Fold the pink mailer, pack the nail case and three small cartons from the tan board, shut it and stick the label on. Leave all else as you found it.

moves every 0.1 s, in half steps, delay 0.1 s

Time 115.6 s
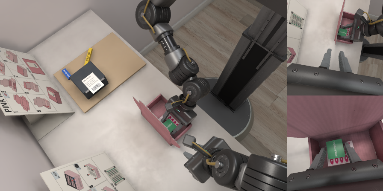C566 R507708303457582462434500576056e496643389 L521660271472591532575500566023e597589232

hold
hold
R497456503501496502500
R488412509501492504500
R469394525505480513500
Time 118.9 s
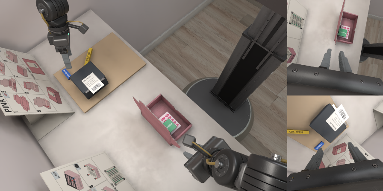C566 R410668361490595469529473408073e453583427 L521660271472591532575500566023e597589232

R422510535527452518500
R433508530523460517500
R450506521518472512500
R472504511510484508500
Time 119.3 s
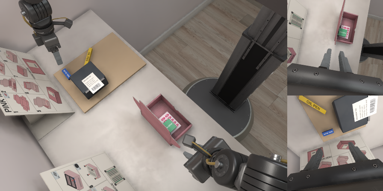C566 R395670368487598483559494420076e452581412 L521660271473591532575500566023e597589232

hold
hold
hold
hold
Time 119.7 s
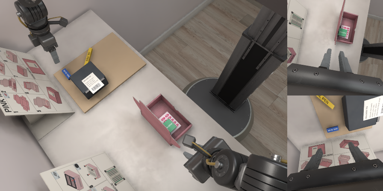C566 R391670369485598486565500424076e452581407 L521660271473591532575500566023e597589232

hold
R500508500e499506504 L500508500e500508500
R500520500e499520504 L500522500e500522500
R500538500e501538502 L500538500e500538500
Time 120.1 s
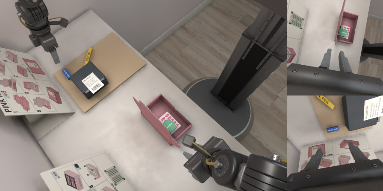C566 R391671369484598487565500424076e452581407 L521661271472591532575500566023e597589232

R499548498e500550500 L500550500e502548499
R500560500e501556498 L500560500e501556502
R500560500e501556498 L500560500e501558502
R500558500e501556498 L500556500e501556502
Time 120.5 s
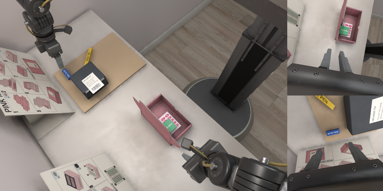C566 R391683369485598487565500424076e452593407 L521674271473591532575500566023e597601232

R502550499e500552500 L500550500e502550499
R502548499e501550502 L500548500e502548499
R500546500e501548502 L500546500e502548499
R500542500e499544502 L500542500e502546499
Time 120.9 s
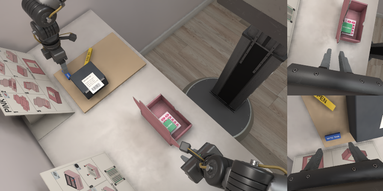C566 R391692369485598487565500424076e452601407 L521682271472591532575500566023e597609232

R500532500e498538507 L500534500e501538498
R500518500 L500518500e501520498
Le502508499
hold
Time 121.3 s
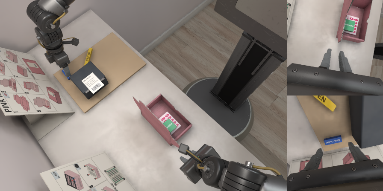C566 R391698369485598487565500424076e452609407 L520688271472591532575500566023e597617232

hold
hold
hold
R497524503
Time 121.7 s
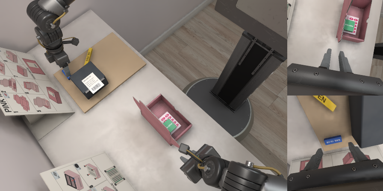C566 R391698369485598487565500424076e452608407 L521688271472591532575500566023e597617232

R493546506
R493556506
R495546503501502502500
R498534501
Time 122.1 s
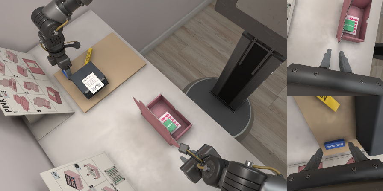C566 R390706370485598487565500424076e454613402 L520688271473591532575500566023e597617232

R500524500
R500512500
hold
hold
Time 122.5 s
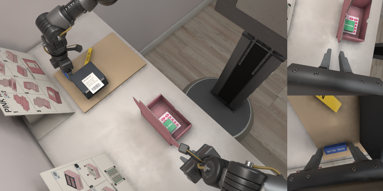C566 R390710370484598487564500423076e455618399 L520688271472591532575500566023e597617232

R502500499500500500497
hold
R500500500500500500497
R500500500500500500497
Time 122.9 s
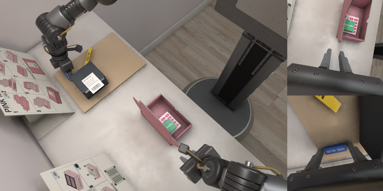C566 R390710370484598487564500423071e455618399 L520688271472591532575500566023e597617232

R500500500500500500497
R500500500500500500497
R501500502500500500497
R502500499500500500497
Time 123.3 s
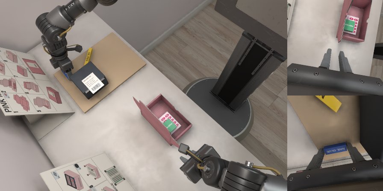C566 R390710370484598487564500423065e455618399 L520688271473591532575500566023e597617232

R500498500500500500497
R500498500500500500497
R500500500500500500497
hold
R500500500500500500497
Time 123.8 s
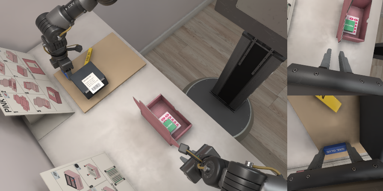C566 R390710370484598487564500423061e455618399 L520688271473591532575500566023e597617232

hold
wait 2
R502496499 L502496499
R502486499e500486506 L502486499e502486499
R501470502e499470504 L500470500e502470499
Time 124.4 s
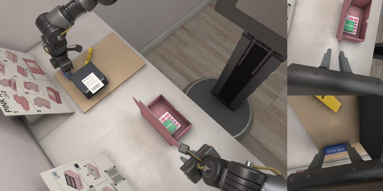C566 R390710370484598487564500423061e455617399 L521688271473591532575500566023e597617232

R501454502e499456504 L500454500e500456500
R501446502e496448509 L501446502e500452500
R500448500e498452507 L501450502e500454500
R500456500e499458504 L500456500e500458500
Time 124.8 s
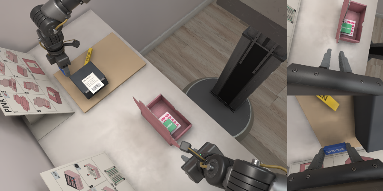C566 R390701370484598487564500423061e455610401 L521678271472591532575500566023e597609232

R500462500e500462500 L499462498e502462499
R500464500e502464499 L499464498e502464499
R502462499e502464499 L502464499e500464500
R502462499e501462498 L500462500e500460500
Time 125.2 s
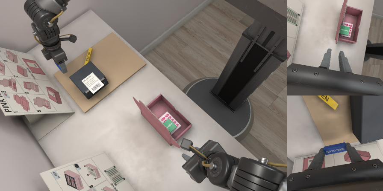C566 R390692370484598487564500423061e454600401 L521670271473591532575500566023e597599232

R502460499e500460500 L500460500e500460500
R500462500e500460500 L500462500e500460500
R500464500e501464498 L500464500e502462499
R500474500e505472488 L500474500e501468502
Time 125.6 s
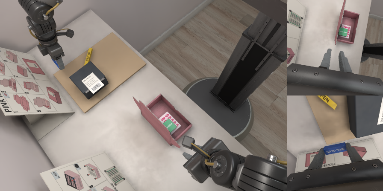C566 R390684370484598487564500423061e454592401 L521662271472591532575500566023e597591232

Re505486488 L500488500
hold
hold
hold
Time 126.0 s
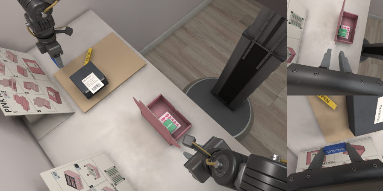C566 R390683370484598487564500423061e455590399 L521661271473591532575500566023e597589232

hold
R520504497493498504500
R537504490487496512500e489508625
R543498491484494517500e500518641
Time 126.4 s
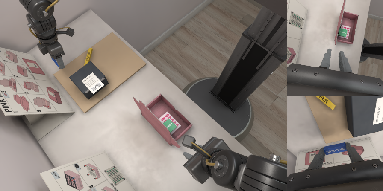C566 R394684369481597483565500424061e454591411 L520661271473591532575500566023e597589232

R541494489484494517500e511520613
R548498487480494518500e517520605
R571502477473492524500 L501500498
R590502474466490529500
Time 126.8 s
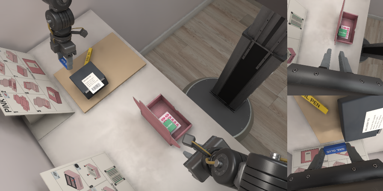C566 R403684366469590470569499427061e457595433 L520661271473591532575500566023e597589232

R604500473461490533500
R607498474461490533500
R609500474461488533500
R608502472463488534500
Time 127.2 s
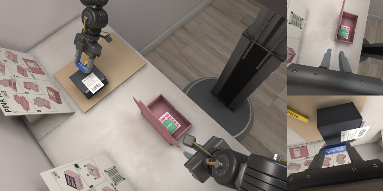C566 R421683361455574449573498432061e464598448 L521660272472591532575500566023e597589232

R607504468467490531500
R607504466472492526500
R604506463476494521500
R603508459484496517500
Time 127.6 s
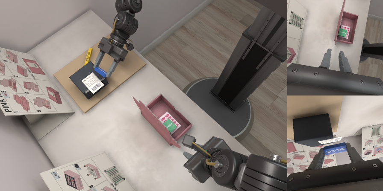C566 R445684354446550432578499437061e474614453 L521661271473591532575500566023e597589232

R601510451490498511500e537576461
R599514445497500503500e535572452
R596516440503502495500e533568444
R591518437512504489500e531564438
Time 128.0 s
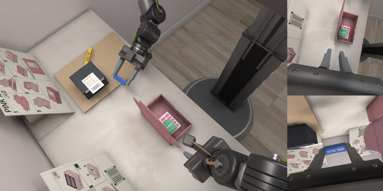C566 R462686345445545430578500438061e479625447 L521661271473591532575500566023e597589232

R588518432518506483500e530558424
R585520428523508477500e522548410
R583522429528510474500e517538398
R582522427530510473500
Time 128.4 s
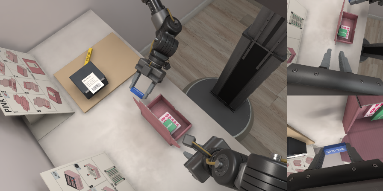C566 R479690331448560439575498434061e485636433 L521660271472591532575500566023e597589232

R584522424532510471500
R582520427530510472500
R581518431532510471500
R579518438528510472500
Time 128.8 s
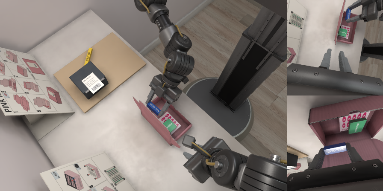C566 R497695314460583460569499428061e500649410 L520661271473591532575500566023e597589232

R565514450523508477500
R546510463517506485500
R522504480508502492500
hold
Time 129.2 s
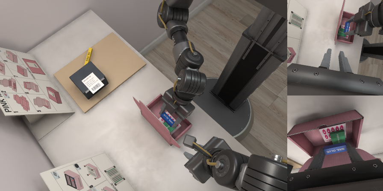C566 R507697306469591473566500425061e514654399 L521661271472591532575500566023e597589232

hold
hold
R498512499
R495526495
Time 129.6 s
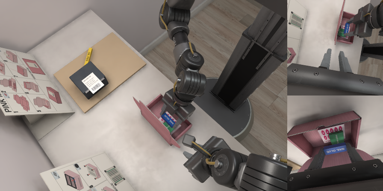C566 R507698306470591472566499425061e516655398 L521660271472591532575500566023e597589232

R493532496
R493528496
R495522497
R498518499500498500507
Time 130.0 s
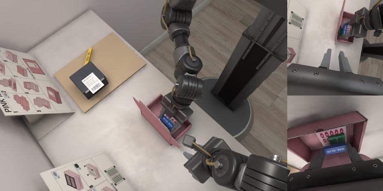C566 R506703305470591473566499425061e517655398 L521661271473591532575500566023e597589232

hold
hold
hold
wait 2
R501460510492504500500
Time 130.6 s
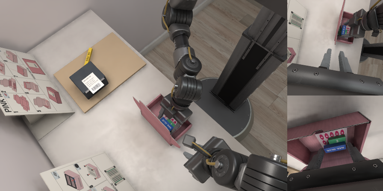C566 R506705305470591472567499425068e518656398 L521661271472591532575500566023e597589232

R501424518482508501500
R490424525467512500500e449490559
R477452529455518501497e444486577
R466474529446520500500e444480585
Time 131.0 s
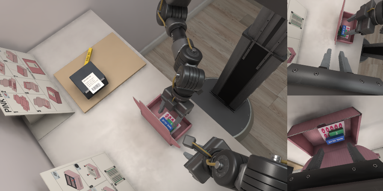C566 R506694308468587463563491423068e512654404 L521661271472591532575500566023e597589232

R462482530442522501500e456480584
R459486533444524498500e480488584
R455486541447528495497
R444486548452532490500
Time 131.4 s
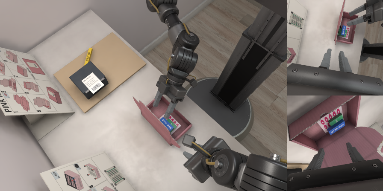C566 R497689315459566437549458424062e505651425 L520661271473591532575500566023e597589232

R434486556455536485497
R425488563463540477500
R421490568471542468497
R417492571480542462500
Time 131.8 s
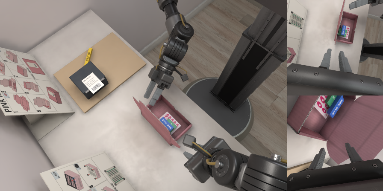C566 R484687327450553432523432431056e504648439 L521660271472591532575500566023e597589232

R418492573486540460497
R418494573489540457500
R420494573492538454497e432426555
R420494573494538452500e424416551
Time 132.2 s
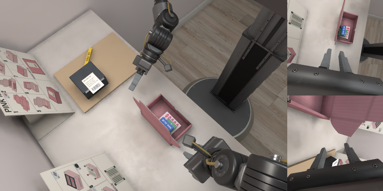C566 R468685341447560440484424437050e494637451 L521661271472591532575500566023e597589232

R420494573494538452497e429412543
R422496572494538454500e438418533
R422494574494538452497
R424494574496538452500
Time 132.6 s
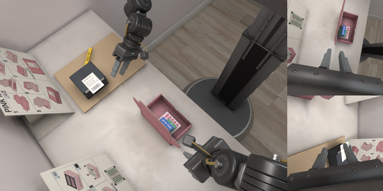C566 R452684356454573449446432450044e482620458 L520661271472591532575500566023e597589232

R424494574495538450497
R424496572495538450500
R426494571496538452497
R427492571496538452500
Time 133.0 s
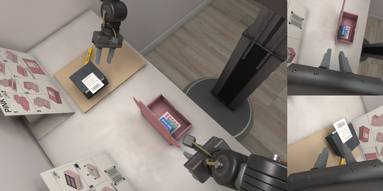C566 R439683368466583455419450468041e477611460 L521661271472591532575500566023e597589232

R427492571496538452497
R425492569494538452500
R428492564495536456497
R441492553497530464500
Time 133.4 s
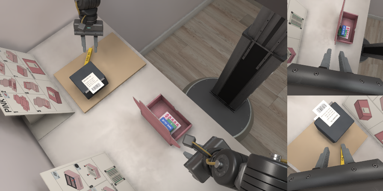C566 R424681383484589458402479494035e472605459 L521661271472591532575500566023e597589232

R458494538497522472500
R476496521498512484500
hold
R501500502
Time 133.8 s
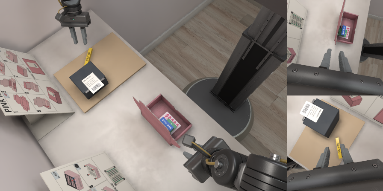C566 R415680391496590457401500510032e468603453 L520661271473591532575500566023e597589232

hold
hold
R500504500 L500504500
R500518500e500516500 L500518500e500518500
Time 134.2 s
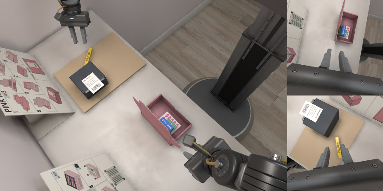C566 R415680391496590457401500510032e468603453 L521661271472591532575500566023e597589232

R502534499e500534500 L500536500e500536500
R502550499e499546498 L500550500e500548500
R499554498e499548498 L500552500e501550502
R500552500e499548498 L500550500e502548499
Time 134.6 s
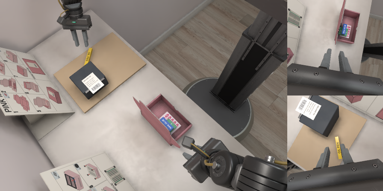C566 R415686391496590457401500510032e468609453 L521667271472591532575500566023e597595232

R500546500e500548500 L500546500e502548499
R500538500e501544502 L500538500e501542498
R500526500e499536502 L500528500e501534498
hold
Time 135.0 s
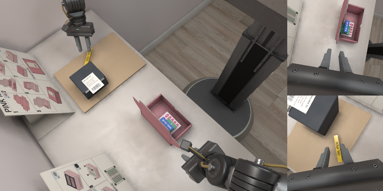C566 R415696391496590457401500510032e468618452 L521676271472591532575500566023e597605232

hold
L502498499
hold
hold
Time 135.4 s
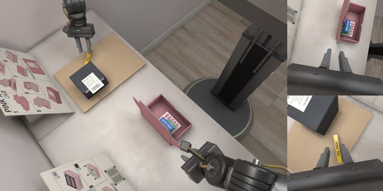C566 R415697391496590457401500510032e468620453 L521678271472591532575500566023e597606232

R497526505502504499497
R496548509502506499500
R498556509502506499500
R497544505
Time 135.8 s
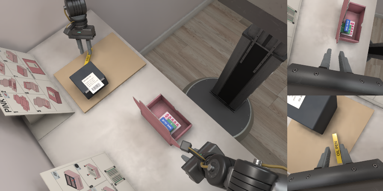C566 R415702392495591458401500512029e468622452 L521678271472591532575500566023e597607232

R499534502
R500524500
R502512499
R500504500
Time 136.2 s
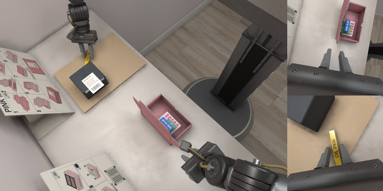C566 R414709393494591458401500514029e469626449 L521678271473591532575500566023e597607232

hold
R500500500500500500497
hold
hold
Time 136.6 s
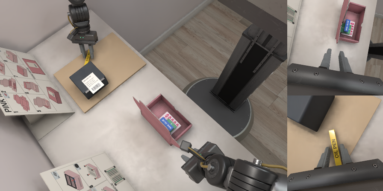C566 R414710393494591458401500514026e469626449 L521678271473591532575500566023e597607232

R500498500500500500497
hold
R500500500500500500497
hold
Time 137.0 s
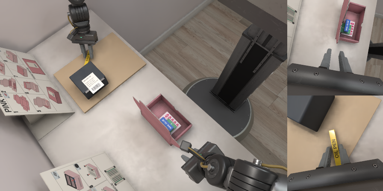C566 R414710393494591458401500514020e469626449 L521678271473591532575500566023e597607232

R500500500500500500497
hold
R500498500500500500497
hold
R500500500500500500497
hold
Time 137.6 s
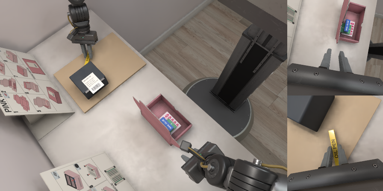C566 R414710393495591458401500514015e469626449 L521678271473591532575500566023e597607232

hold
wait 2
R503454495496498499500
R506412490491492496500
R509402479479482491500
